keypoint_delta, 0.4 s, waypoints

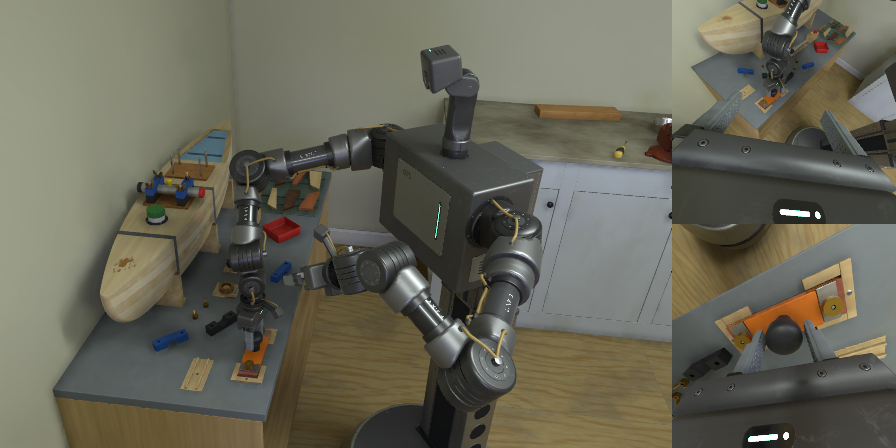R -189 1211 1343, 0 100 0, -30 0 -95, 54. L -19 786 1080, -38 57 73, 89 3 45, 110. Base. Camera 1273, 2 52 85, 100 -4 0

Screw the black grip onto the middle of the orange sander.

R500500500494500480506500519 L500500500 B500500500
